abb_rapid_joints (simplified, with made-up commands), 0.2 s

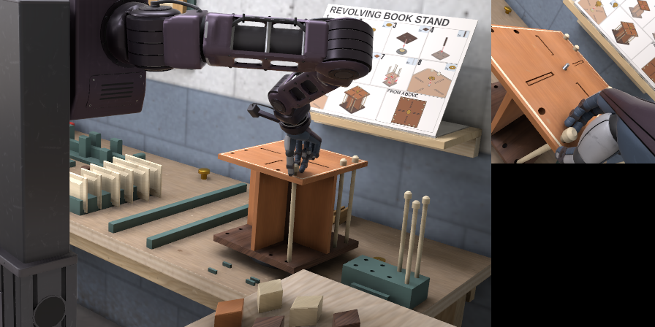R joints 95 51 -123 121 37 -47 78, 469 -135 263, -1 1 -100, 95 31 0, 25, tips 12 20 104, 20 58 105, 5 58 105, -8 34 55, -18 33 49. Torso joints 787. Base. Camera -661 -1161 696, 67 70 -27, 73 -68 6
MoveAbsJ [95.5,51.3,-123.1,121.1,36.5,-47.3,78.1], v10, fine, tool0;
g_MoveTo 25.5;
Set_thumb [12.3,19.9,104.4];
Set_index [19.6,57.8,105.0];
Set_middle [5.3,58.3,105.4];
Set_ring [-7.9,34.2,54.7];
Set_little [-18.2,32.6,49.1];
Set_torso [786.7];
Set_base [0.0,0.0,0.0];

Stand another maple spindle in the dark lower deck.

MoveAbsJ [95.5,49.0,-122.0,120.7,37.2,-48.9,79.0], v80, fine, tool0;
g_MoveTo 25.3;
Set_thumb [12.4,20.0,104.4];
Set_index [19.5,57.7,105.0];
Set_middle [5.2,58.2,105.4];
Set_ring [-7.9,34.3,55.1];
Set_little [-18.1,32.6,50.3];
Set_base [0.0,-0.2,0.0];
